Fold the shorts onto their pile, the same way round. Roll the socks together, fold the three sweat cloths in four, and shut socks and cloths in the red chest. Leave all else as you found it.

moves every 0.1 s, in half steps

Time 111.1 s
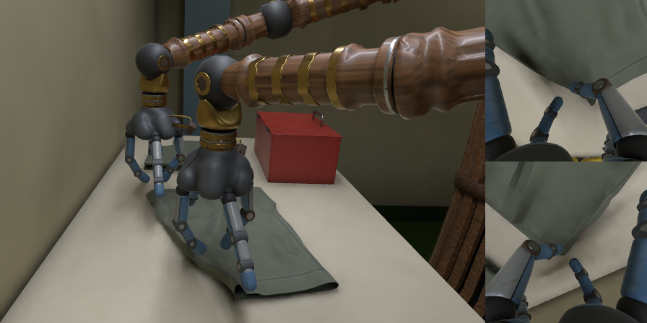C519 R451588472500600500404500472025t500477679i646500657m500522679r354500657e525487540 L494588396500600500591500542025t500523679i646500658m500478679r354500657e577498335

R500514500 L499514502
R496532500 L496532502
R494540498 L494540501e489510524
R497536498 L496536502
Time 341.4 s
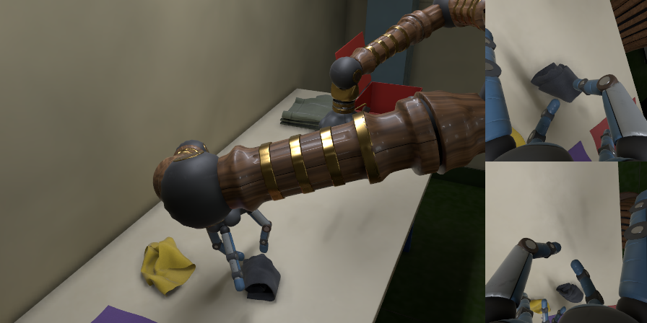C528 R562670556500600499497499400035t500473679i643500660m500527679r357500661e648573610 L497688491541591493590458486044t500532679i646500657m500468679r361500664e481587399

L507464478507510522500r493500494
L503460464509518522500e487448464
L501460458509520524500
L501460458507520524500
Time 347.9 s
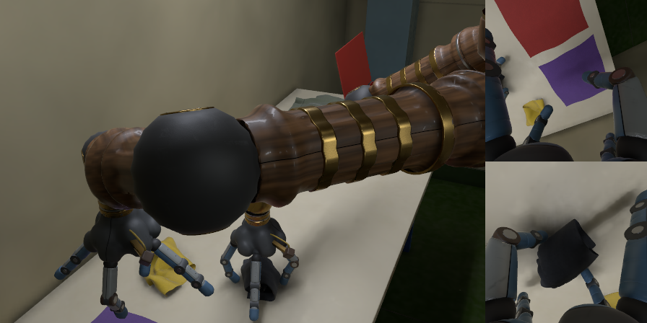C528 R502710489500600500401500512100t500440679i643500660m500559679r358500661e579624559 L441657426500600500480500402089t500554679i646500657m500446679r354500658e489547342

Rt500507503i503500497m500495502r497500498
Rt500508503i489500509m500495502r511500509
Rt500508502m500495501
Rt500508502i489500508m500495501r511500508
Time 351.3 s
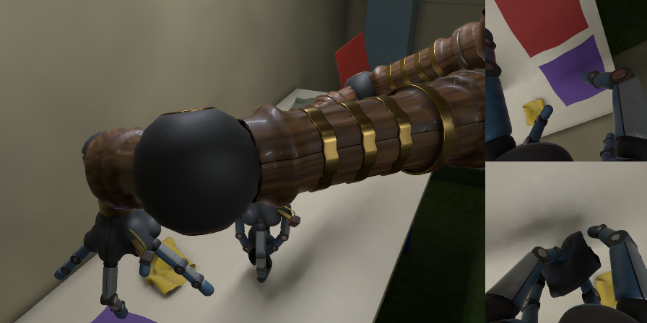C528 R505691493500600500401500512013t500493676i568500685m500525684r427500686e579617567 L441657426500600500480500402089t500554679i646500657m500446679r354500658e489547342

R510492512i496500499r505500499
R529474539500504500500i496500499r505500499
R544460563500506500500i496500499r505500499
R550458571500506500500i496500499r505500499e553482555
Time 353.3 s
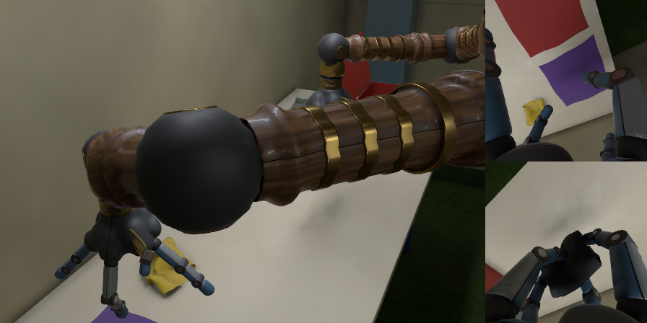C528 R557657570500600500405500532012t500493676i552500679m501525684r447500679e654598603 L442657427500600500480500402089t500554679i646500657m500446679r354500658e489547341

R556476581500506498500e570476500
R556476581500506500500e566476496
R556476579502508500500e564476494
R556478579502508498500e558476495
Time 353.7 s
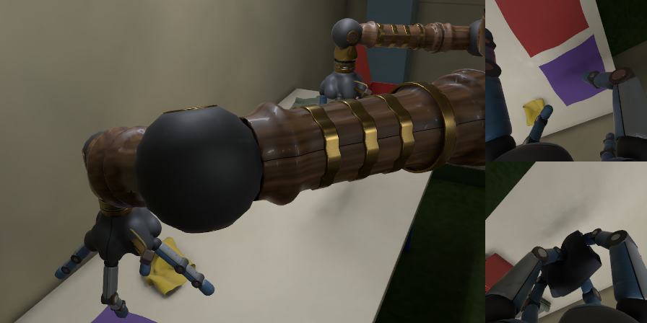C528 R569652588500600500407500537012t500493676i552500679m502525684r447500679e671593601 L442657427500600500480500402089t500554679i646500657m500446679r354500658e489547342

R554480579500506498500e554474495
R552486577500504500500
R550492575502504500500
R548494575502504500500
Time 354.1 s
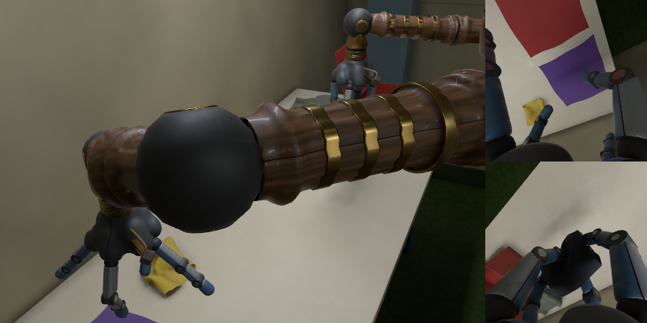C528 R580650606500600500408500540012t500493676i552500679m502525684r447500679e683589599 L442657427500600500480500402089t500554679i646500657m500446679r354500658e489547342

R548494575
R550494575502504498500e528484493
R550496575e524480495
R548494575502504500500e520484495
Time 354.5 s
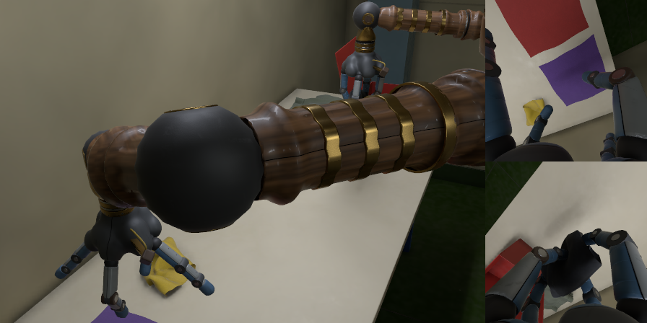C528 R591649623500600500409500542012t500493676i552500679m502525684r447500679e691586597 L442657427500600500480500402089t500554679i646500657m500446679r354500658e489547342

R548494575e518486496
R548494575502504500500e514484498
R548494575
R548494575502504500500
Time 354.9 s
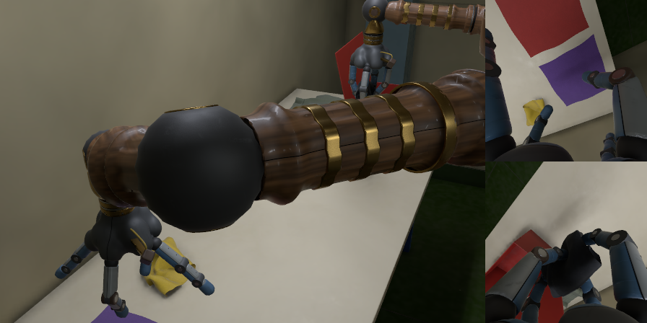C528 R601648640500600500410500544012t500493676i552500679m502525684r447500679e695583595 L442657427500600500480500402089t500554679i646500657m500446679r354500658e489548342

R542494561
R523496529
hold
R500496496
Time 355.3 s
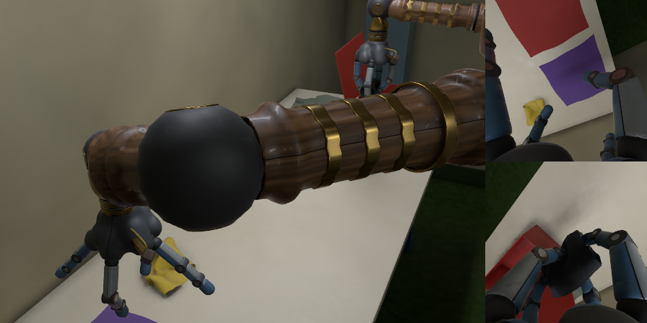C528 R605648647500600500411500545012t500493676i552500679m502525684r447500679e696582595 L442657427500600500480500402089t500554679i646500657m500446679r354500658e489548342

hold
hold
hold
R500498496
R498498494
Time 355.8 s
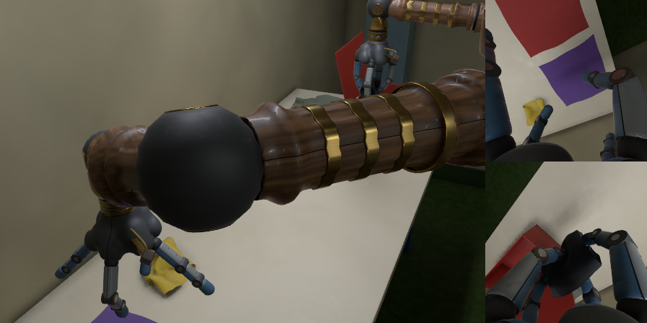C528 R605648646500600500411500545012t500493676i552500679m502525684r447500679e696582595 L442657427500600500480500402089t500554679i646500657m500446679r354500658e489548342

hold
hold
hold
R517504526e494494504
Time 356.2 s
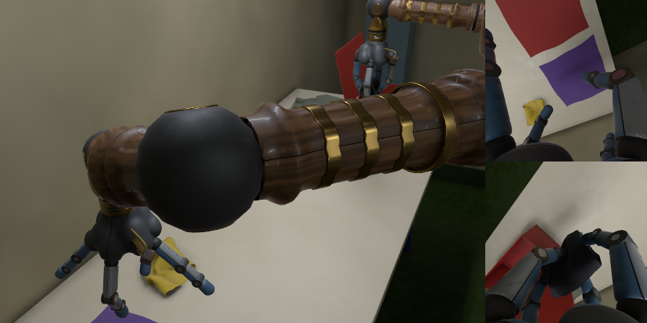C528 R605648646500600501411500545012t500493676i552500679m502525684r447500679e696582595 L442657427500600500480500402089t500554679i646500657m500446679r354500658e489548342

R533512555500502500500e492492506
R540516567e490498506
R538518565e486504506
R536516565e482502508
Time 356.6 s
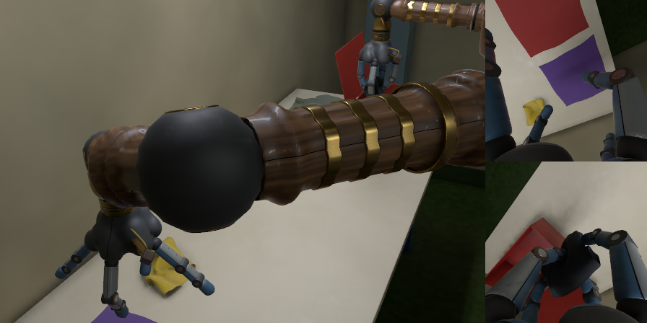C528 R612651660500600500411500545012t500493676i552500679m502525684r447500679e695582596 L442657427500600500480500402089t500554679i646500657m500446679r354500658e489548342

R536514565e480496511
R538514565502502500500e480494511
R538514563
R538516563
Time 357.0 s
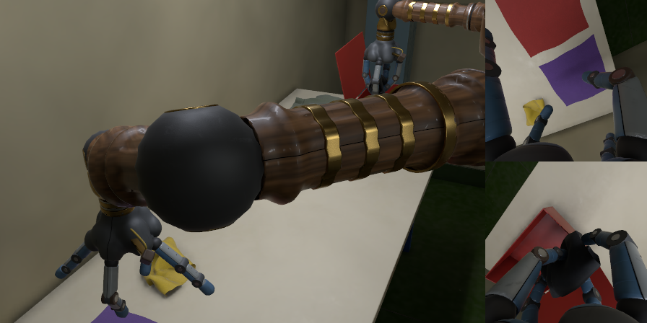C528 R620655675500600499411500546012t500493676i552500679m502525684r447500679e691581598 L442657427500600500480500402089t500554679i646500657m500446679r354500658e489548342

R534518561
R525528545
R517540528
R513546520e478512505
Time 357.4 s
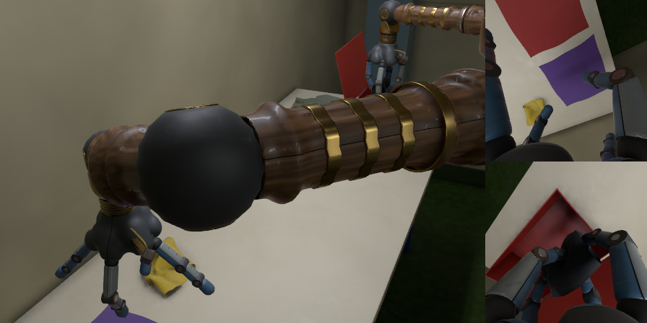C528 R626662686500600499411500546012t500493676i552500679m502525684r448500679e685583600 L442657427500600500480500402089t500554679i646500657m500446679r354500658e489548342

R513544520e474514507
R513542520e472518505
R510546518
R508548510
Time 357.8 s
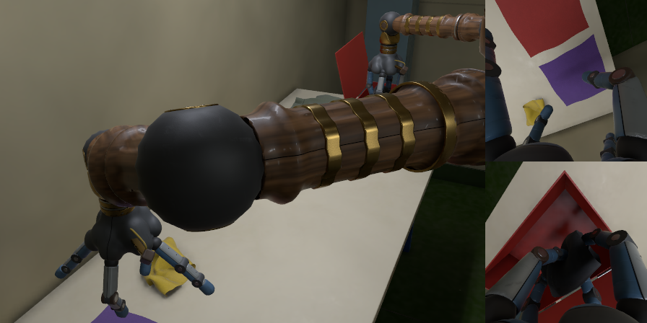C528 R628673691500600499411500546012t500493676i552500679m502525684r447500679e680587601 L442657427500600500480500402089t500554679i646500657m500446679r354500658e489547342

R502552502
R502554496
R500552496
R500552496
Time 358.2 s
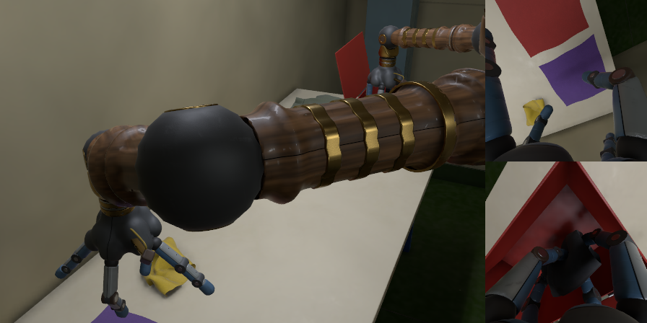C528 R629685691500600500411500546012t500493676i552500679m502525684r447500679e676593600 L442657427500600500480500402089t500554679i646500657m500446679r354500658e489547342

R500552496e474520501
R502552498e472518501
R500550498
R500538496
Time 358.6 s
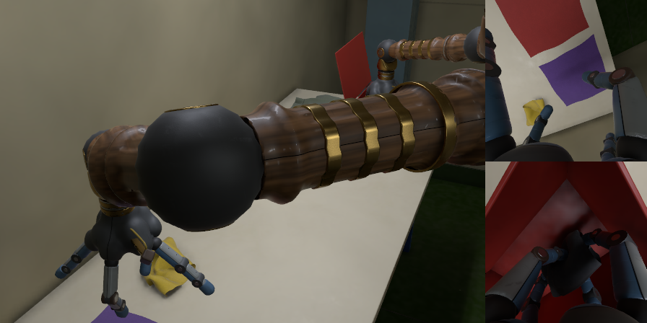C528 R628698691500600500411500546012t500493676i552500679m502525684r448500679e670598600 L442657427500600500480500402089t500554679i646500657m500446679r354500658e489547342

R502524496
R502518496
R502516498
R500508498
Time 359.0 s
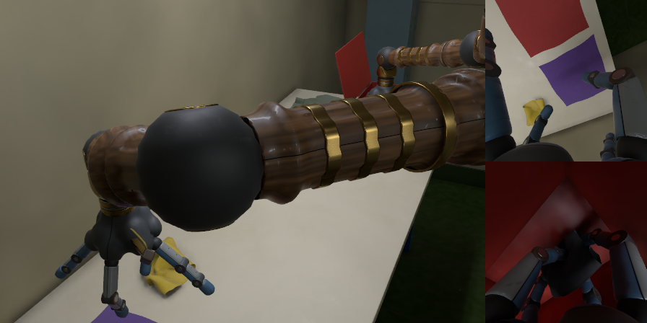C528 R629703691500600500411500546012t500493676i552500679m502525684r447500679e668601599 L442657427500600500480500402089t500554679i646500657m500446679r354500658e489547342

hold
hold
hold
hold
Rt500491502i503500500m498505500r498500500
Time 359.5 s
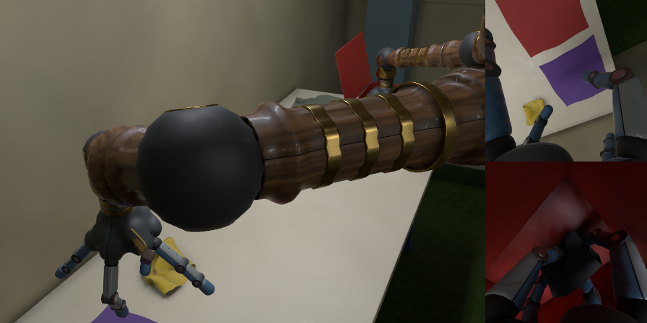C528 R628704691500600500411500546012t500493676i552500679m502525684r448500679e668601599 L442657427500600500480500402089t500554679i646500657m500446679r354500658e489547342

hold
Rt500491502m498505500
Rt500490502m499505500
Rt500490502m500505500
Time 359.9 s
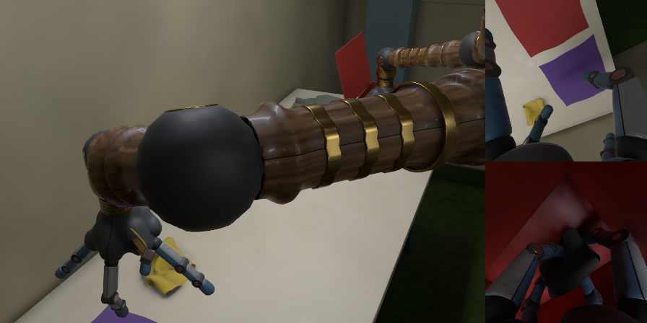C528 R628704691500600500411500546029t500482678i555500679m500531684r446500679e668601599 L442657427500600500480500402089t500554679i646500657m500446679r354500658e489547342

Rt500490501m500505499
Rt500490501m500505500
Rt500491500m500505500
Rt500493498m500505499
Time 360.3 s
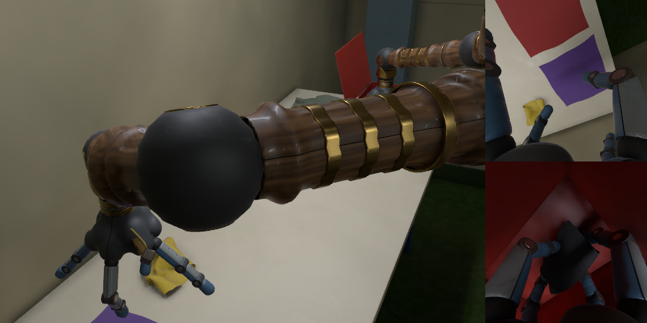C528 R628704691500600500411500546048t500469680i555500679m500537684r446500679e668601599 L442657427500600500480500402089t500554679i646500657m500446679r354500658e489547342

Rt500493498m500505499
Rt500491499m500505499
Rt500488500m500505499
Rm500505499
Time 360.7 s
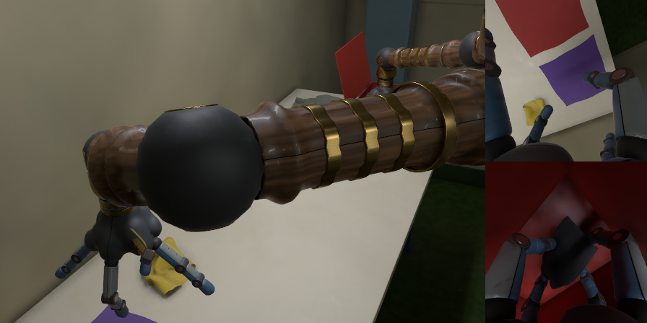C528 R628704691500600500411500546064t500458678i555500679m500542682r446500679e668601599 L442657427500600500480500402089t500554679i646500657m500446679r354500658e489547342

Rm500505499
Rm500505499
Rm500505499
Rm500502498
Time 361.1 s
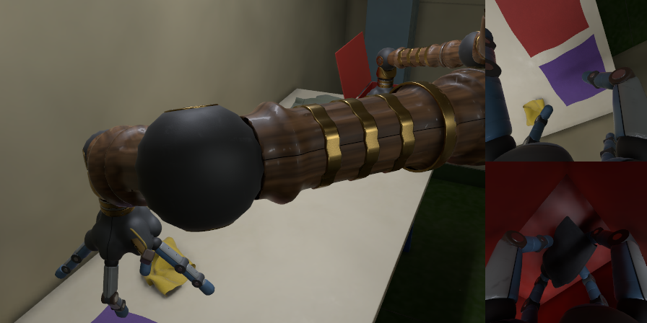C528 R628704691500600500411500546075t500453678i555500679m500548681r446500679e668601599 L442657427500600500480500402089t500554679i646500657m500446679r354500658e489547342

Rm500500498
hold
Rt500487500i505500500m500507499r495500500
Rt500485501
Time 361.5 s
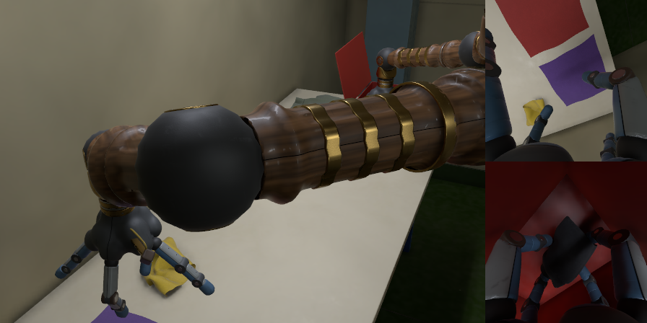C528 R628704691500600500411500546084t500447679i557500679m500550679r444500679e668601599 L442657427500600500480500402089t500554679i646500657m500446679r354500658e489547342

Rm500508500
Rm500509500
Rt500498500m500508500r499500500
hold
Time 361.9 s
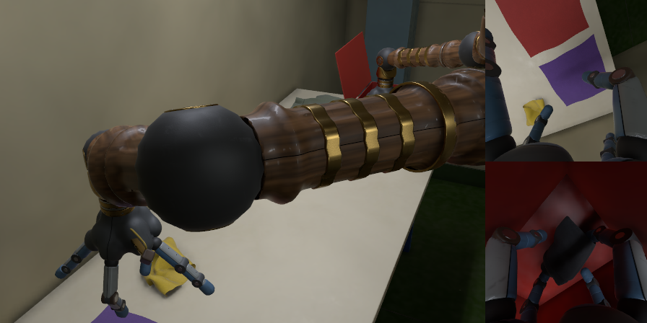C528 R628704691500600500411500546102t500438679i560500679m500560679r441500679e668601599 L442657427500600500480500402089t500554679i646500657m500446679r354500658e489547342

hold
hold
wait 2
R502488498
R502478500
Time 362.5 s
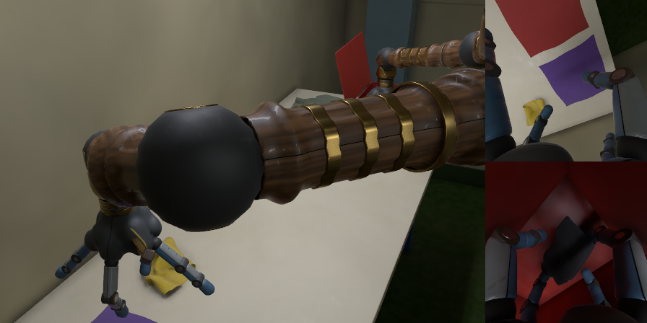C528 R629703691500600500411500546104t500438679i560500679m500562679r441500679e668601599 L442657427500600500480500402089t500554679i646500657m500446679r354500658e489547342

R502474500
R500474498
R502474498
R502470500
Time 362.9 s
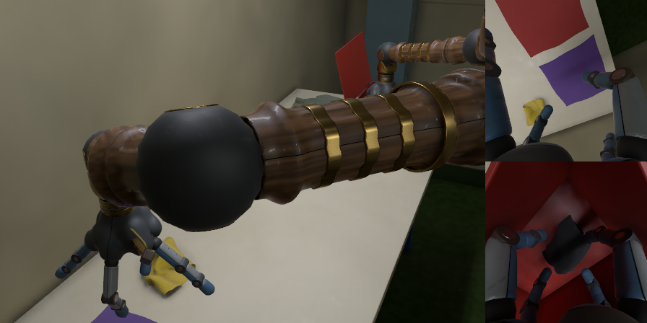C528 R629698692500600500411500546104t500438679i560500679m500562679r441500679e670599600 L442657427500600500480500402089t500554679i646500657m500446679r354500658e489547342

R500458498e508478508
R500444496e516470508
R502434496
R500434494
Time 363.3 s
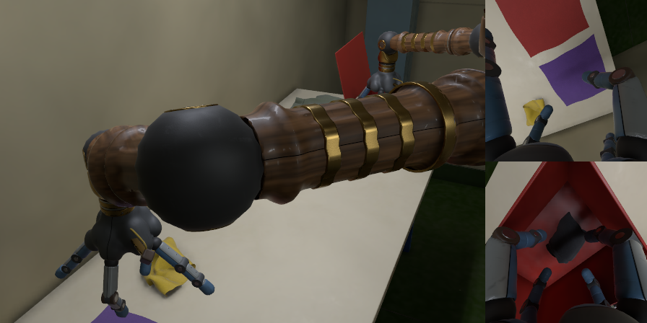C528 R629687692500600501411500546105t500438679i560500679m500562679r441500679e675593600 L442657427500600500480500402089t500554679i646500657m500446679r354500658e489548342

R500436496
R498436496
R500436496
R502440496e506468508
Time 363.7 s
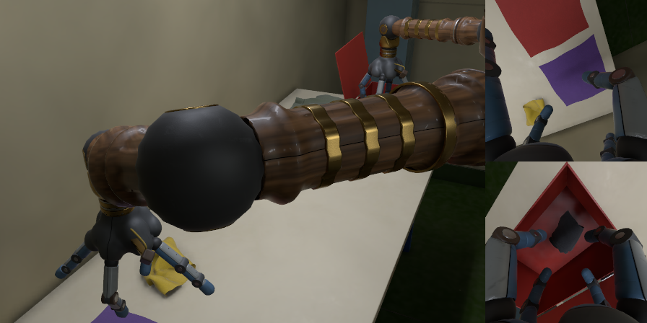C528 R628673691500600501411500546105t500438679i560500679m500562679r441500679e680588601 L442657427500600500480500402089t500554679i646500657m500446679r354500658e489548342

R500462496
hold
hold
hold
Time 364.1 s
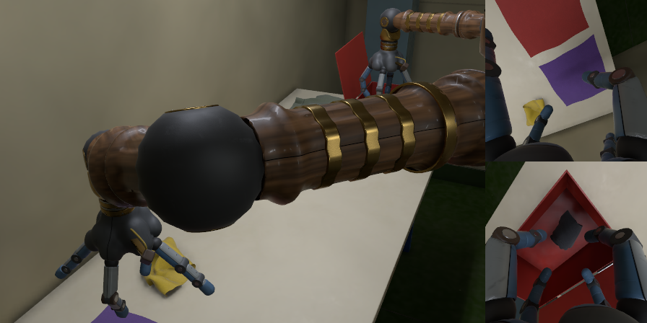C528 R628669691500600500411500546105t500438679i560500679m500562679r441500679e681585601 L442657427500600500480500402089t500554679i646500657m500446679r354500658e489548342

R491472478 L504504508
R483444458 L506508516
R481432452 L506510518
R481438454e522474497 L506510516
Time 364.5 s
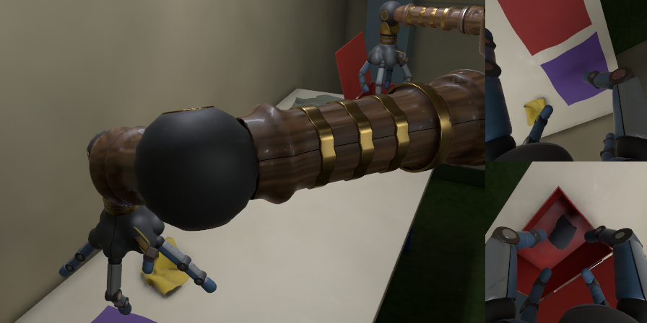C528 R625660685500600501411500546105t500438679i560500679m500562679r441500679e687582600 L443659430500600500480500402089t500554679i646500657m500446679r354500658e488549344

R487462472e506482502 L504506510
hold
hold
R502498498 L502500498
